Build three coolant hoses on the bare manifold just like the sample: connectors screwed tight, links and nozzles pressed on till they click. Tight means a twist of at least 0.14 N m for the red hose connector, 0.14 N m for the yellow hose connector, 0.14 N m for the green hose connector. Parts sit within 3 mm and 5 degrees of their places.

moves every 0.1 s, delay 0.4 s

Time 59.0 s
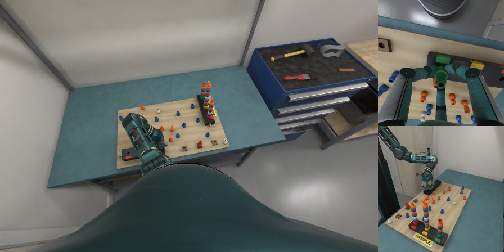C559 R460702339500600499401500513021t500482651i516509652m483510651e477633286

R499500500t500502499i498499499m502499499
R499500500500498500500t500499500i501500500m499500500
R499500500500494500500t500499500m499501500
R499501501500477500500t500499499i501501499
R499501501500458501500t500498499i502501499m499501499
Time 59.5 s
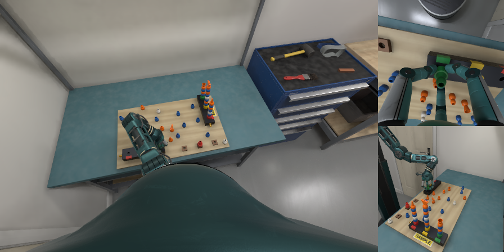C559 R460702339500600499401500512022t500482651i516509652m483510652e477633287

R500500499500448501500m499501500
R501500499501445500500
R501500499501445500500
R501500499501446500500
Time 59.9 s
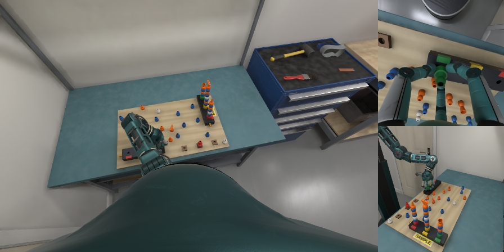C559 R459702340500600499400500491027t500478652i519511652m481511652e478636282

R501500500500445500500t500500501i501501501
R501501500500446500500
R501501500500447501500t500499501m499500501
R501500499501450501500m499501500
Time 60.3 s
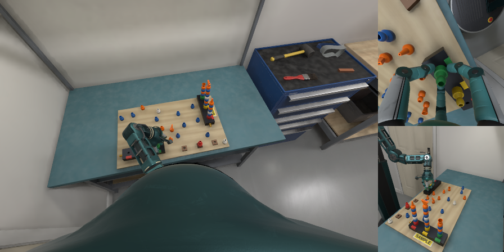C559 R459702340500600499436499424029t500477651i520511651m480512652e486642271

R501499500501466501500t500498500i501500500m499501500
R500500501
hold
R500501500500500500500
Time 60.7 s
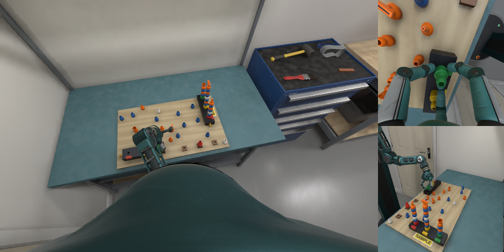C559 R459702340500600499506499400031t500477652i521512652m480512652e493645264

hold
hold
hold
hold
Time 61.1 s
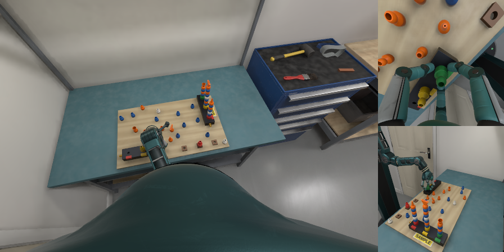C559 R459702340500600500527500404033t500475652i521512652m479512652e493645264

hold
R500500499
hold
hold
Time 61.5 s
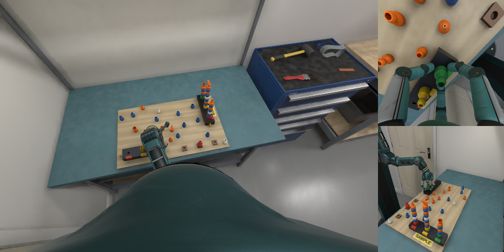C559 R459702340500600500527500404033t500475652i521512652m479512652e493645264

hold
R500500500500501500500t500504500i496498500m504498500
R500500501t500509500
R500500501500502500500t500504500i496498500
R500500500500505500500t500499500i496498500m504498500
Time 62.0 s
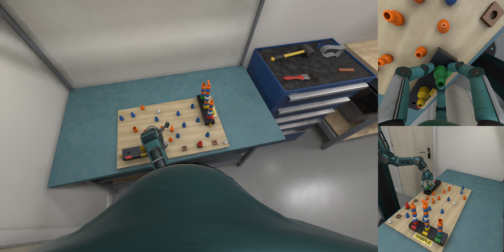C559 R459702339500600500527500404033t500475652i521512652m479512652e494645263

R500501499500522500500t500505498i494496497m506496497
R500501499500541500500t500516493i482490490m518490490
R500500500500552500500t500525487i474485482m526485482
R500500500500555499500t500527484i470483478m530483478
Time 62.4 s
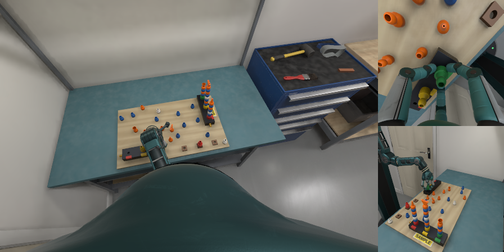C559 R459702340500600500523500403026t500479653i518511653m482511653e493645263

R500500500500555499500t500526485i471483479
R500499500500555500500
R500499500500554500500
R500499500499554500500
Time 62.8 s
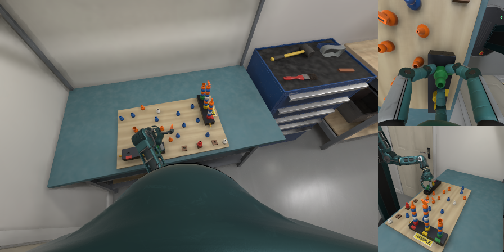C559 R459702339500600500459500409021t500481652i516509651m483510651e488644268

R500499500499554500500
R500499500499551500500
R500498500500533499500
R501498500500513499500
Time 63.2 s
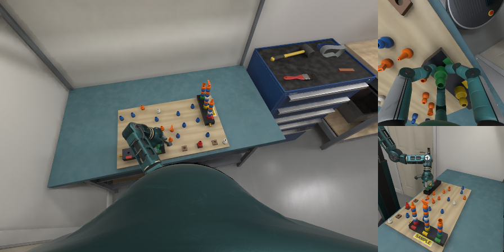C559 R459702339500600500407500463021t500481652i516509651m483510651e480638279

R501498500500502500500
hold
Rt500520490i478487485m523486485
R501499500500499500500t500507497i492495496m508495496
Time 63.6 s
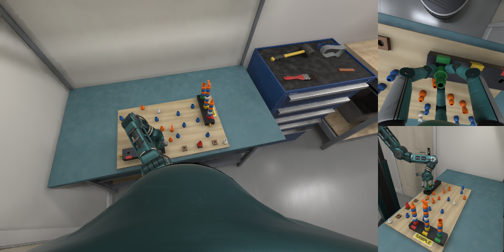C559 R459702339501600500401501511021t500481652i516509651m483510651e477633286

R501499500500498500500t500499500i501500500m499500500
Rt500499500
R500499500500495500500t500498500i501501500m499501500
R500500500500477500500t500498500i501501500m499501500
R500500500500458501500
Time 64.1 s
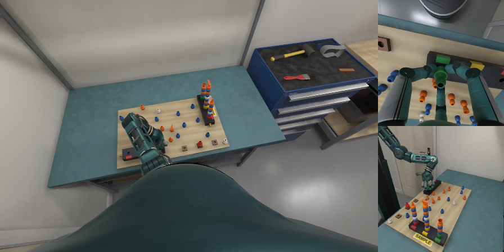C559 R459702339500600500401500511023t500480652i517510652m483510652e477633286

R500500499500447500500i501500499
R500500499500445500500
R501500499500445500500
R501500500500445500500
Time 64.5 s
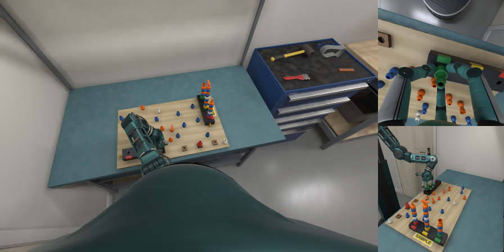C559 R459702339500600500401500489028t500477652i519511652m481511652e479636282

R501500500501446501500t500499500i502501501m499501500
R500500500501446501500t500498500
R500500499500446501500m498501500
R500500500500449500500
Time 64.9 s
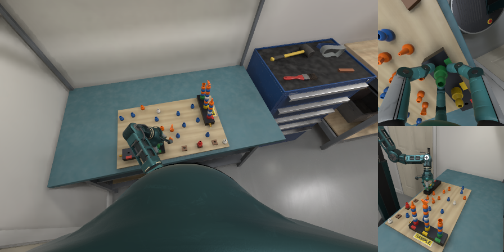C559 R459702340500600499437499422029t500477652i519511651m480511652e486642271

R501500501501467501500
R501500501501486501500
hold
hold
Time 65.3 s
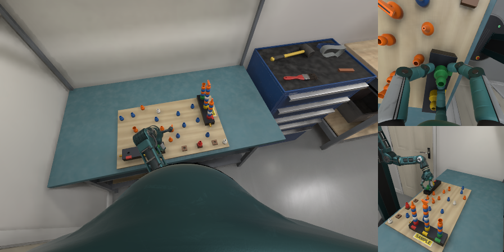C559 R459702339500600499508499400032t500475652i521512652m479512652e493645264

R500500499500501500500t500502500i499499500m501499500
R500500499500502500500t500504500i496498500m506497500
R500500500500502500500t500504500
R500500500500505500500t500504500i496498500m504498500
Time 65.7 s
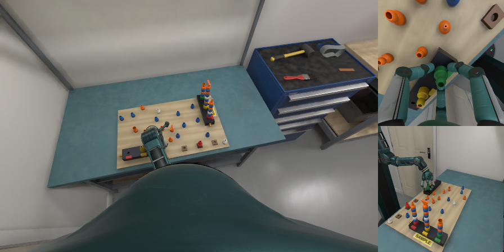C559 R459702340500600500529500404033t500475652i521512652m478512652e494645263

R500500500499522500500t500499500i496498500m499500500
R500501500499540500500t500505498i494497497m507496497
R500501500500551499500t500515493i482490490m519489489
R499500500501554499500t500525487i473484481m529483480
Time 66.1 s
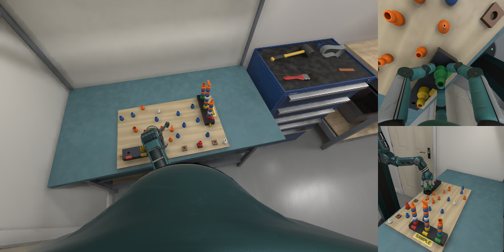C559 R459702340500600500527500404026t500478652i518511652m482510653e493645263

R499500501500555499500t500526485i471483478m531482477
R500499501500555500500i472484479
R500499501500555500500t500525486m530482478
R500499501500555500500
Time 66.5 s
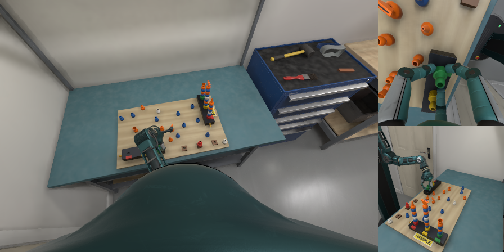C559 R459702339500600499471499404022t500479652i516509651m483510652e488644268

R500499501500555500500m530482478
R501499501499552500500
R501498501499535499500
R501498500499515499500
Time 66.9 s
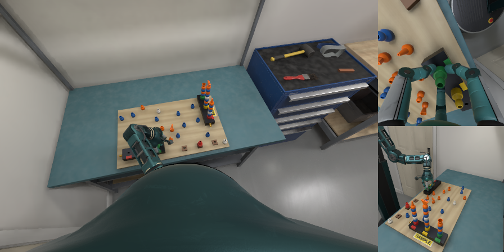C559 R459703339500600500412500453021t500480651i515509651m484509651e481638278

hold
R502498500500500501500
hold
hold
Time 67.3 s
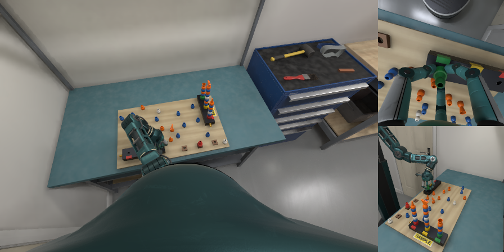C559 R459702339501600500401501510021t500480651i515509651m484509651e477633286

R501499499500500500500
hold
Rm530481478
Rm530481478
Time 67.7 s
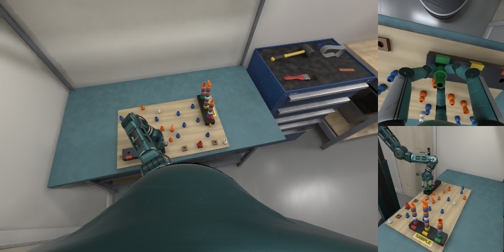C559 R460702339501600500401501511021t500480651i515509651m484509651e477633286

R501499500t500523488i475485482m527483481
Rt500511495i488493493m513492493
R502499500500498501500t500499500i500500501m500500501
Ri501500500m499500500
R502499500499497501500t500499500i501501500m499501500
R501500500499483501500t500498500i501501499m499501499
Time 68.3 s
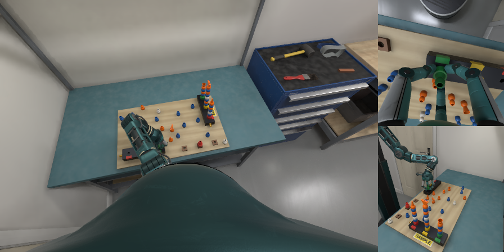C559 R459703339501600500401501512022t500480652i515509651m483510652e477633286

R500500501500462501500
R500501499500449501500t500499500
R500500499500445500500
R500500499500445500500
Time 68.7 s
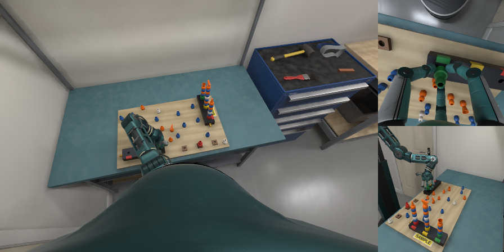C559 R459702340500600500400500502027t500478652i519511652m481511652e477634285

R500500500501445500500
R501500500501446501500i501501500m499501500
R501500500500445501500
R500500500500446501500t500499500i502501500
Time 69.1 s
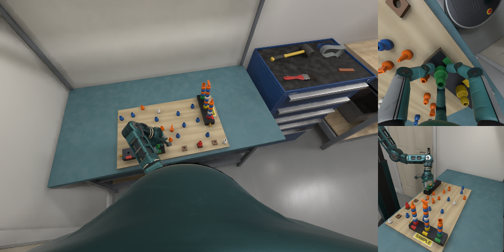C559 R459702340500600499426500433028t500477652i519511651m481511652e483641274

R500500500501447501500i502501501m499501501
R500500500501461501500
R500500501501481501500
hold
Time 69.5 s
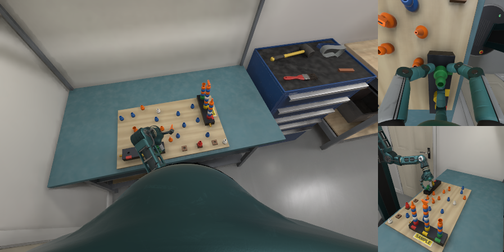C559 R459702339501600499493499400030t500477652i520511651m480512652e491645265

Rt500499500
Rm501500500
Rt500504501i496498500m505497500
R500500499500501500500t500506501
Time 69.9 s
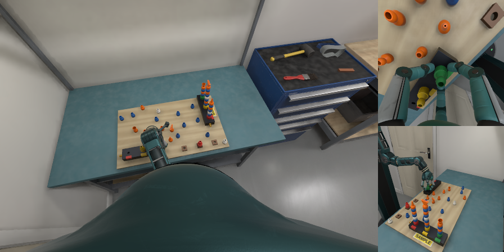C559 R459702340500600500529500404032t500476652i521512652m479512653e494645263

R500500499500502500500t500504500i496498500m505497500
R500500500t500503500i496497500m501500500
R500500500499514499500t500508497i492495496m509495496
R500500500499534499500t500518491i480488488m521488487
R500501500500548500500t500526485i471483478m531482477
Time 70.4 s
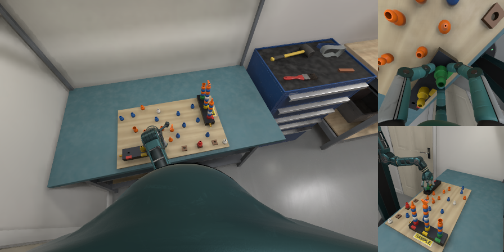C559 R459702340500600500528500404026t500479653i519511653m482510653e494645263

R500500500500553500500i472484479m530483478
R500499500500555500500t500525486i471483479m530482478
R500499500500555499500t500526485m531482477
R500499500500555499500i471483479
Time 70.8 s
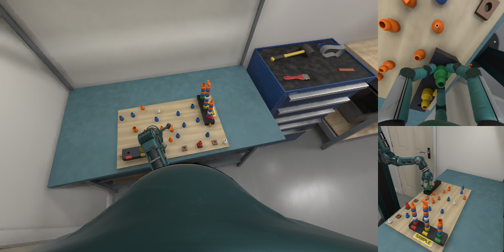C559 R459702339500600499497499400022t500480652i517510652m484509652e491645265

R500499500500555499500
R500499500500555500500
R500499500500555500500
R501499500499543500500
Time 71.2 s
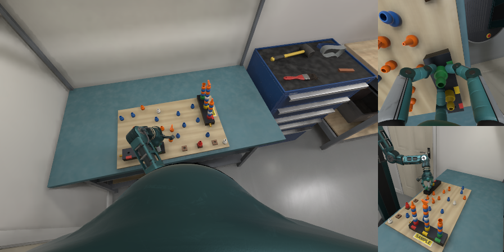C559 R459702339500600500428500430021t500481652i516509651m484509652e483641274

R501498500499523500500
hold
hold
R501499499500499500500t500520489i477487485m524486484
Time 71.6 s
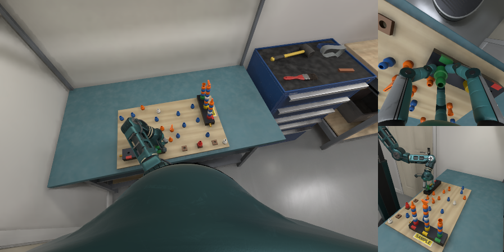C559 R459703339500600500400500500021t500481652i516509651m484509652e477634285

R500499499500498500500t500507497i492495496m509495496
Rt500499500i501500500m499500500
R501499499500494500500t500499500
R500499500500477500500t500499500i501501500m499501500
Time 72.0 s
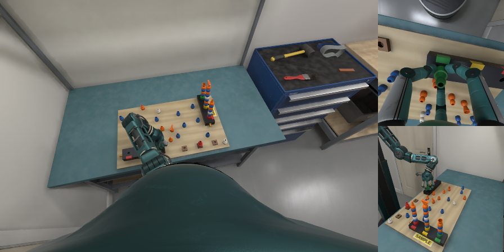C559 R460702339500600500401500512021t500481652i516509651m484509652e477633286

R500500500500458500500t500498500i501501500m499501500
R500500499500447500500t500497499i502501499m498501499
R501500499500445500500i502501499
R501500500500445500500t500499500i501501500m498501500
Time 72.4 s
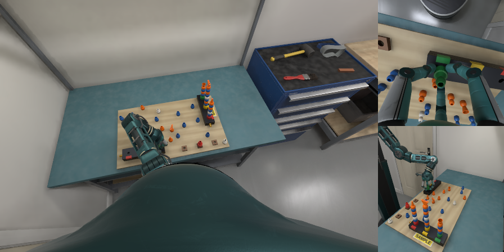C559 R459702339500600500400500505026t500479653i518511652m482511653e477635284

R500500500500445501500i501501501
R500500500501445501500t500499501
R501500499501445501500m499501500
R501500499500446501500i501500500
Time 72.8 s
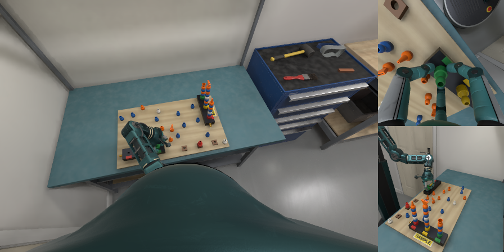C559 R459702340500600499423500437030t500476652i520512651m480511652e484641273

R500500500500450501500
R500500501501467501500
R500500501501486500500
hold
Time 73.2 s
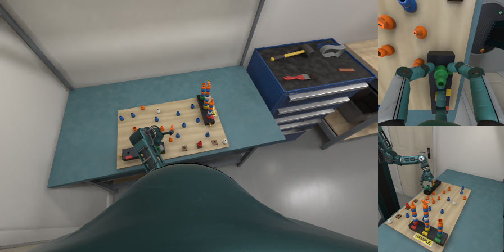C559 R459702339500600499490499401033t500475653i521512652m479512652e492645265

hold
R500500500500501500500t500503499i499499500m501499500
R501500500t500506499i496498500m504498500
R501501500500502500500t500505500
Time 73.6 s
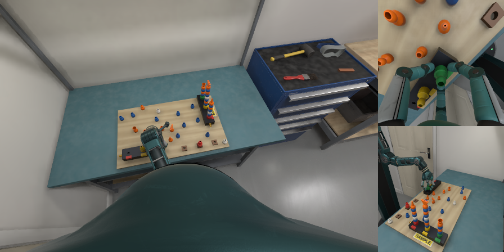C559 R459702340500600500529500404033t500475653i522512652m478512652e493645264

R500501499500505500500t500504500i496498500m504498500
R500500499500522500500t500499500i496498500m504498500
R500500499499540500500t500505498i495497498m505497498
R500501500500551500500t500516493i483490490m516491491
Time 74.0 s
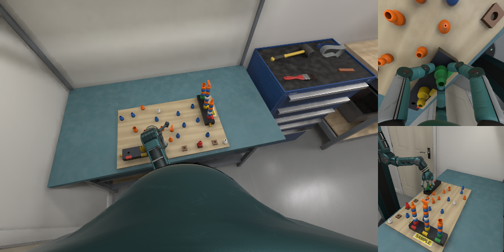C559 R459702340500600500528500404028t500479652i520511652m480511652e493645264

R500500500500554500500t500525487i474485482m527484482
R500500500500555500500t500527484i471483478m530483478
R500500500500555499500i472483479
R500499500500555499500t500526485
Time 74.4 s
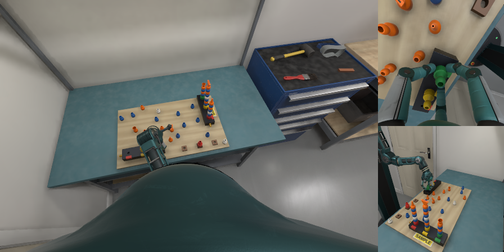C559 R459702339500600499490499400024t500479653i517510652m483510652e490644266

R500499500500555500500
R500499500499555500500i472483480
R500499500499553500500
R501499500499535499500
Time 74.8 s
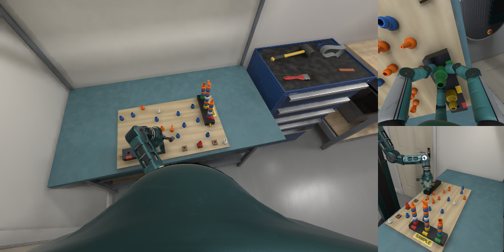C559 R459703339500600500423500436021t500481652i516509651m484509651e482640275

R501498500500515499500
hold
Ri472483480m528482479
Rt500521489i477486485m523485484
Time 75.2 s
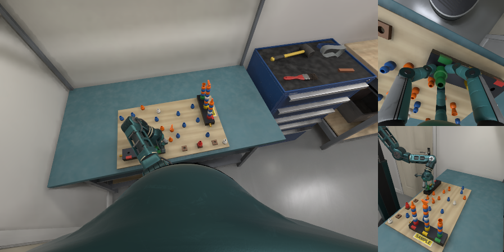C559 R459703339500600500400500506021t500481652i516509651m484509651e477633286

R501499500500499501500t500508496i491494495m510494495
R501499500500498501500t500499500i501500500m500500501
Rt500499500m499500500
R501499500500495500500t500499500i501501500m499501500
R501500500500479500500t500498499i501501499m499501499
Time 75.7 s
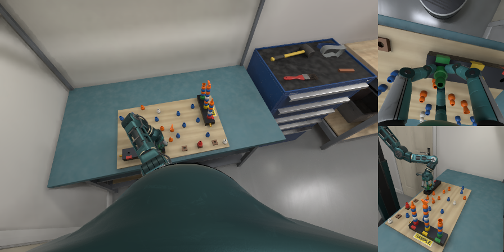C559 R459703339501600500401501512021t500480652i516509651m484510651e477633286

R500500500500459500500m499501499
R500500499500448500500t500499500
R500500499500445500500
R500500500501445500500i501501500
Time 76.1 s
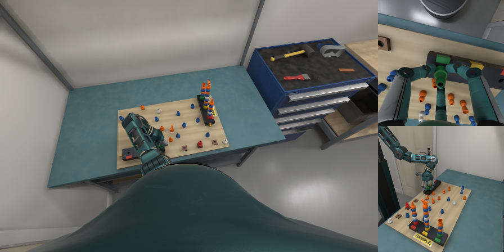C559 R459702340500600500400500506027t500478652i518511652m481511652e477634285

R500500500501445501500t500499500i502501501m499501500
R501500500500445501500i502501501m498501501
R501500500500445501500i502501501
R500500500501447501500t500499501
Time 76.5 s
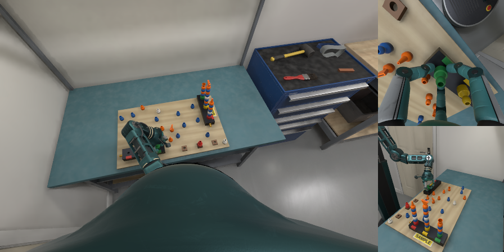C559 R459702340500600499421500438029t500477652i519511651m480511651e484641274

R500500500501449501500
R500500500501465500500
R501499501501484500500
hold
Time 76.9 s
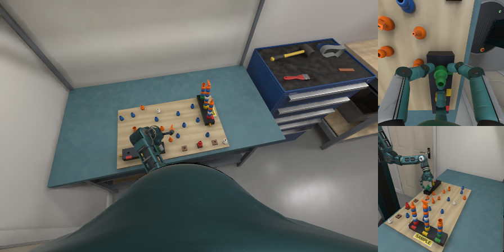C559 R459702339500600499488499401032t500476652i521512652m479512652e491645265

hold
Rt500503499i499500500m501499500
R500501499500502500500t500506499i497498500m504498500
Rt500506500
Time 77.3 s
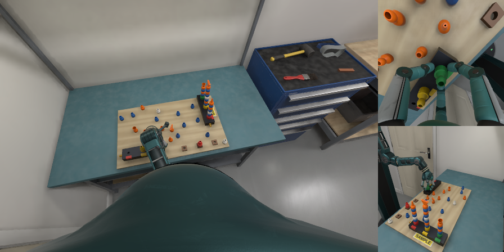C559 R459702340501600500529500404033t500475653i521512652m479512652e493645264

R500501500500505500500i497498500m504498500
R500500500499522500500t500499500i497498500m504498500
R500500499499540500500i496498501m500500499
R500501499500551500500t500511495i490494495m511494494
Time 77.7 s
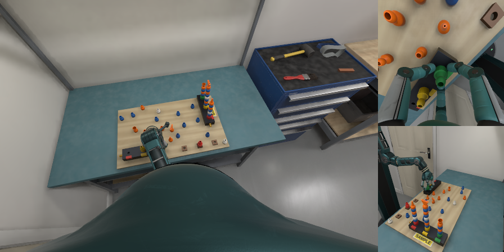C559 R459702340500600500527500404027t500479652i519511652m481511652e494645263

R499500501501554500500t500523490i480488487m522487487
R499500501500555500500t500530484i472483478m531482478
R499499501500555500500m531482478
R499499501500555499500m530482478
